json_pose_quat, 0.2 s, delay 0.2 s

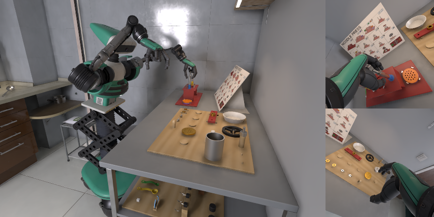R 471 -238 329, 5 0 -100, 100 0 5, 79, tips 15 0 124, 24 93 126, 7 94 125, -10 40 66, -21 39 60. L 554 273 194, 0 -1 -100, -99 -12 0, 25, tips 15 -27 124, 24 -67 125, 6 -67 125, -10 -40 66, -21 -39 60. Base. Camera 767 -1090 447, -28 90 -35, 95 30 0
{"right": {"position": [0.471, -0.238, 0.329], "rotation": [0.019, 0.706, 0.708, 0.019], "gripper": 0.079, "thumb": [0.015, 0.000, 0.124], "index": [0.024, 0.093, 0.126], "middle": [0.007, 0.094, 0.125], "ring": [-0.010, 0.040, 0.066], "little": [-0.021, 0.039, 0.060]}, "left": {"position": [0.554, 0.273, 0.194], "rotation": [0.001, 0.747, -0.665, 0.004], "gripper": 0.025, "thumb": [0.015, -0.027, 0.124], "index": [0.024, -0.067, 0.125], "middle": [0.006, -0.067, 0.125], "ring": [-0.010, -0.040, 0.066], "little": [-0.021, -0.039, 0.060]}, "base": [0.000, 0.000, 0.000]}

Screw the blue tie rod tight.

{"right": {"index": [0.024, 0.094, 0.125]}, "left": {"position": [0.555, 0.273, 0.195], "rotation": [0.001, 0.959, -0.285, 0.001], "thumb": [0.016, -0.026, 0.124]}}
